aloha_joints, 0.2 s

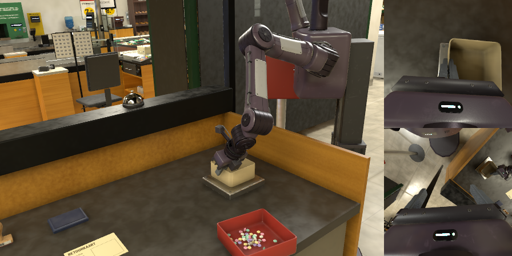R joints 165 8 -123 78 59 109 -67, 307 37 585, 0 0 -100, 0 100 0, 110. L joints 115 29 131 91 71 9 -69, 433 468 70, 41 -42 -81, -71 -70 0, 2. Torso joints 814. Camera 315 1538 632, 18 -92 -34, -98 -17 -5
[2.002, 0.509, 2.294, 1.593, 1.243, 0.163, -1.198, 0.02, 2.884, 0.135, -2.146, 1.358, 1.026, 1.910, -1.169, 1.00, 0.814]

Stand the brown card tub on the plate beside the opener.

[1.994, 0.516, 2.300, 1.581, 1.243, 0.165, -1.195, 0.27, 2.884, 0.134, -2.145, 1.357, 1.025, 1.910, -1.169, 1.00, 0.814]
